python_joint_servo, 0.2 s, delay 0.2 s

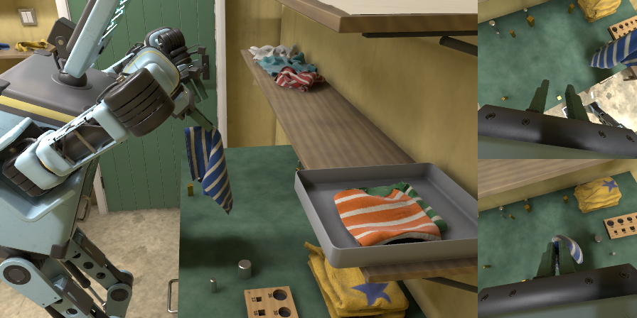R joints 146 24 -93 124 -98 89 100, 435 -52 1186, 67 1 -74, 0 -100 0, 8. L joints 127 66 -74 129 -81 81 29, 422 224 1172, 42 -32 -85, -60 -80 0, 30. Torso joints 450. Base. Camera 413 -1032 1600, 10 88 -47, 99 -11 0
right.servo_j([2.553, 0.421, -1.619, 2.171, -1.718, 1.547, 1.753])
right.gripper.move(0.008)
left.servo_j([2.217, 1.160, -1.291, 2.252, -1.410, 1.412, 0.507])
left.gripper.move(0.030)
torso.move(0.450)
base.move(0.000, 0.000, 0.000)

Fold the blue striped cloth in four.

right.servo_j([2.477, 0.362, -1.659, 2.192, -1.749, 1.527, 1.840])
right.gripper.move(0.004)
left.servo_j([2.168, 1.195, -1.368, 2.317, -1.469, 1.340, 0.490])
torso.move(0.451)
